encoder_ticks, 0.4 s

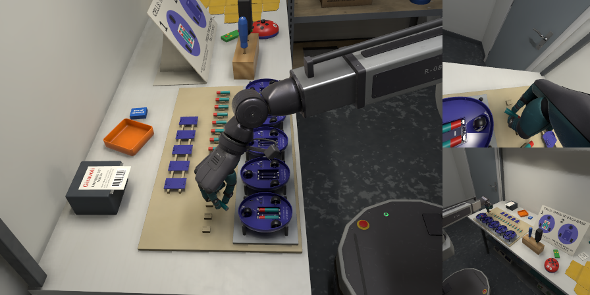R joints -16 83 88 19 -51 -32, 664 238 68, -1 0 -100, 76 65 -1, 0, tips 15 37 122, 17 58 121, 6 33 75, -8 29 67, -17 31 60. Torso joints 689. Base. Camera 546 790 778, 13 -71 -69, -99 -8 -10
1869,2991,88,2268,1471,1678,0,15,37,122,17,58,121,6,33,75,-8,29,67,-17,31,60,689,0,0,2048

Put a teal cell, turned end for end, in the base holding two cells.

1749,3001,40,1800,1446,2484,0,16,43,119,17,54,121,6,33,75,-8,29,66,-16,31,61,689,0,0,2048
